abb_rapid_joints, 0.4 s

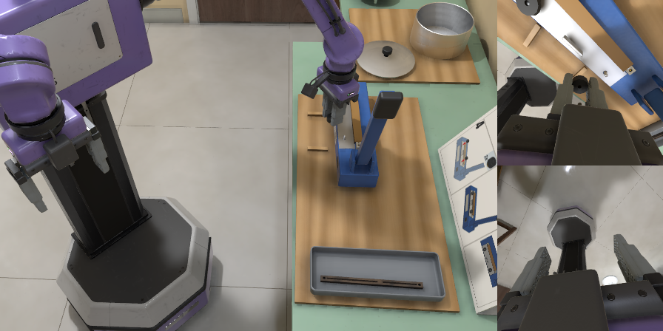R joints 170 25 32 117 -5 -82 65, 395 -153 371, 0 0 -100, 0 -100 0, 94. L joints 135 8 -27 110 37 -35 36, 421 437 112, 0 1 -100, 97 -23 0, 23. Torso joints 758. Base. Camera 916 -250 957, -48 41 -78, 67 74 -3
T_ROB_R: MoveAbsJ [169.6,25.0,31.7,117.3,-5.1,-82.3,64.8], vmax, fine, tool0;
T_ROB_R: g_MoveTo 94.0;
T_ROB_L: MoveAbsJ [135.3,7.8,-27.4,109.7,36.7,-34.5,35.9], vmax, fine, tool0;
T_ROB_L: g_MoveTo 22.8;
Set_torso [757.5];
Set_base [0.0,0.0,0.0];

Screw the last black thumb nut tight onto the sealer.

T_ROB_L: MoveAbsJ [130.9,1.3,-30.4,101.8,48.0,-45.0,68.8], vmax, fine, tool0;
T_ROB_L: g_MoveTo 0.0;
Set_base [0.0,-0.1,0.0];
